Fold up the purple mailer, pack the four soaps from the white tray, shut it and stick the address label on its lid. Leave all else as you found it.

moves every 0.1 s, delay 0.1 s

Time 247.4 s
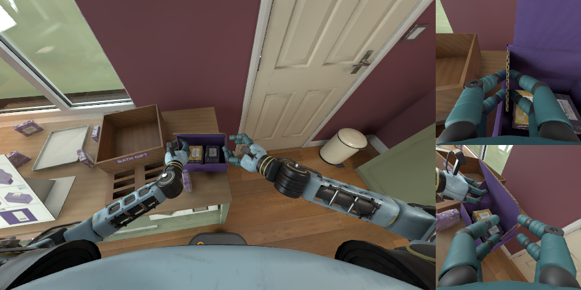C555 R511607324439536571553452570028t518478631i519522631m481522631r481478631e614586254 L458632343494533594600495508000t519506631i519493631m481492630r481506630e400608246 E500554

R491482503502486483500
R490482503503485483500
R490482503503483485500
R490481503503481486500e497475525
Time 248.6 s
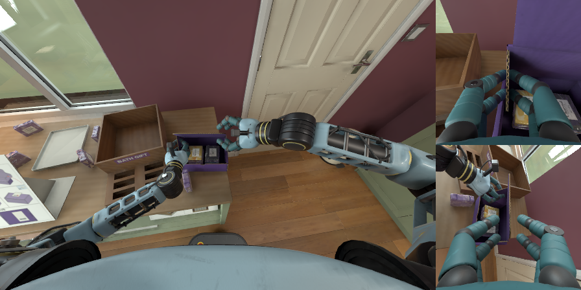C555 R504594326431557545500438578028t518478631i519522631m481522631r481478631e613570273 L458632343494533594600495508000t519506631i519493631m481492630r481506630e400608245 E500554

R494504505498500500500 Lt500483490i500530480m500524486r500480489
R487508510497500500500 Lt500476485i500537471m500532477r500471481
R480513514497500500500 Li500538470m500533476r500470480
R477517515t500505500i500495500m500496500r500504500 Lt500476484i500538469r500470479
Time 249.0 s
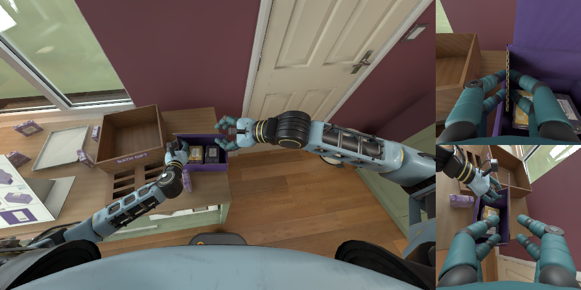C555 R502596328431558544499439579028t518478631i519522631m481522631r481478631e611571274 L457632343494533594600495508000t519505631i519493631m481493630r481505630e400608246 E500554

R474520516
R473522516t500505500i500495500r500504500
R475520514t500503500i500496500m500496500r500504500
R480517512t500501500i500499500m500500501r500500501
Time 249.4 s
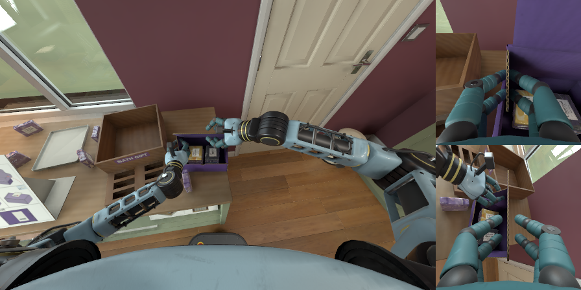C555 R494602334431559543499440580018t518483631i519517631m481519631r481482631e603576281 L458632343494533594600495508000t519505631i519493631m481493630r481505630e400608245 E500554

R487511507t500506498i500491497m500492498r500508498
Rt500501500i500499500m500498500r500502500
Rt500505498i500492497m500492497r500508497
Rt500502501i500498501m500498501r500503501
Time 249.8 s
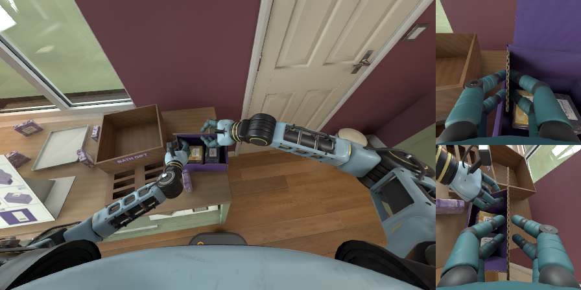C555 R489606336431558543499440580010t518487630i519513630m481514630r481486630e598579284 L458632343494533594600495508000t519505631i519493631m481493630r481505630e400608245 E500554

Rt500503501m500497501
Rt500502502i500499502r500501502
Rt500504501i500497501m500497501r500504501
Rt500505500i500496500m500496500r500505500
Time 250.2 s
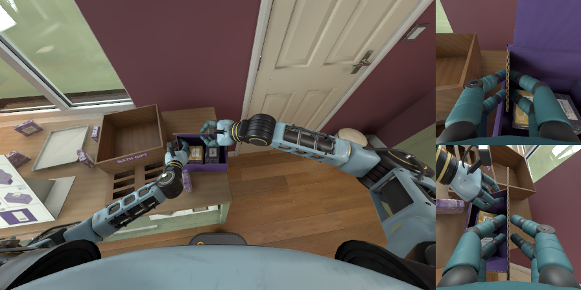C555 R489606336431558543499440580004t518490632i519510631m481511631r481489631e598579284 L458632343494533594600495508000t519505631i519493631m481493630r481505630e400608245 E500554

Rt500505499i500495500m500495500r500506500
Rt500501499i500499500m500495500r500500499
Rt500507496i500490495m500492496r500510495
Rt500517491i500476486m500479487r500524486
Rt500525485i500466475m500468477r500535475
Rt500525484i500465473m500467475r500536473 Lt500481490i500531479m500526484r500477486
